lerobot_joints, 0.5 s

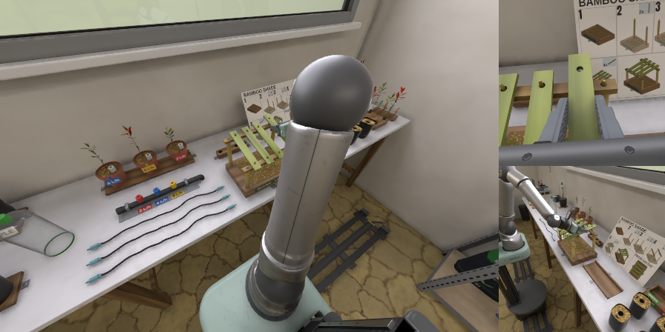R joints 44 15 -11 119 95 48 54, 488 -340 231, 89 -1 -46, -1 -100 0, 31. Torso joints 469. Base. Camera 0 108 661, 58 -36 -73, -53 -85 0
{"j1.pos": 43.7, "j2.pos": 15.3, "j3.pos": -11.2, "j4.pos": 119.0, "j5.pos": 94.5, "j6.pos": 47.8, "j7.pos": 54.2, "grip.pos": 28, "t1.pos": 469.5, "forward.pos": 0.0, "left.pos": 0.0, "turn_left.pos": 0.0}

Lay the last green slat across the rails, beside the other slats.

{"j1.pos": 43.8, "j2.pos": 16.5, "j3.pos": -11.1, "j4.pos": 119.6, "j5.pos": 96.2, "j6.pos": 48.1, "j7.pos": 51.8, "grip.pos": 20, "t1.pos": 469.5, "forward.pos": 0.0, "left.pos": -0.2, "turn_left.pos": 0.0}
